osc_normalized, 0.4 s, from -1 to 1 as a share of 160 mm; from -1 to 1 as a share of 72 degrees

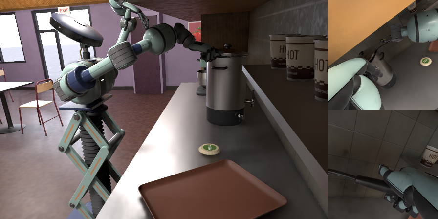R 703 -43 1271, 30 16 -94, 87 -45 21, 0, tips 59 98 79, 22 39 69, 5 35 58, -12 37 48. L 302 99 1459, 0 0 -100, -100 0 0, 96, tips 15 12 123, 21 -106 124, 4 -106 125, -13 -107 122. Camera 718 -1185 1431, -20 93 -31, 98 20 -5

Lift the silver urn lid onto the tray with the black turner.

[0.020, 0.049, -0.004, 0.000, 0.000, 0.000, 1.00, 0.000, 0.000, 0.000, 0.000, 0.000, 0.000, 0.000, 0.000, 0.000, 0.000, 0.000, 0.000, 0.000, 0.000, 0.000, 0.000, 0.000, 0.000, -1.00, 0.000, 0.000, 0.000, 0.000, 0.000, 0.000, 0.000, 0.000, 0.000, 0.000, 0.000, 0.000]
